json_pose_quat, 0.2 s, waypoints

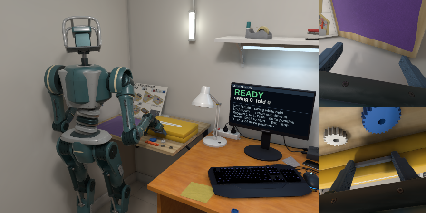R 346 -342 50, 66 -18 -73, 28 96 1, 70. L 428 197 146, 56 -11 -82, -71 45 -54, 110. Base. Camera -1352 -873 813, 91 28 -31, 29 -96 -2
{"right": {"position": [0.346, -0.342, 0.050], "rotation": [0.367, 0.132, 0.920, -0.046], "gripper": 0.070}, "left": {"position": [0.428, 0.197, 0.146], "rotation": [0.220, -0.486, 0.822, -0.199], "gripper": 0.110}, "base": [0.000, 0.000, 0.000]}

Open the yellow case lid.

{"right": {"position": [0.346, -0.346, 0.050], "rotation": [0.367, 0.133, 0.919, -0.048], "gripper": 0.065}, "left": {"position": [0.428, 0.196, 0.146]}}
